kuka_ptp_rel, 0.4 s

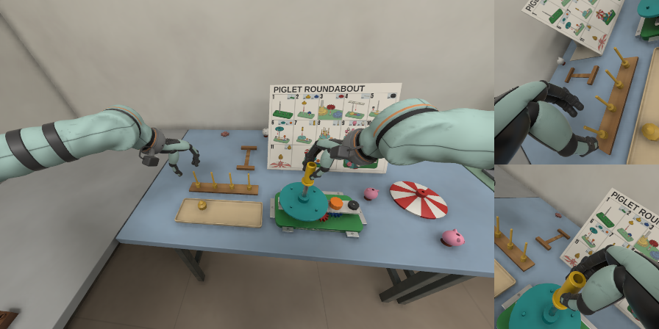R joints 115 68 -88 114 92 -54 87, 553 -62 169, -7 32 -94, 96 27 2, 14, tips 12 25 104, 20 51 106, 5 51 105. L joints 86 90 -66 111 104 -59 35, 566 276 129, 0 -1 -100, -89 45 0, 41, tips 12 -13 104, 20 -66 105, 6 -66 105. Torso joints 137. Base. Head 11 26. Camera 228 18 471, 73 17 -67, 18 -98 -5

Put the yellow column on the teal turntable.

R: PTP_REL {A1 -5.11, A2 -1.35, A3 -0.82, A4 0.93, A5 -8.67, A6 2.58, A7 3.36}
R: GRIP(0.5)
L: GRIP(41.1)
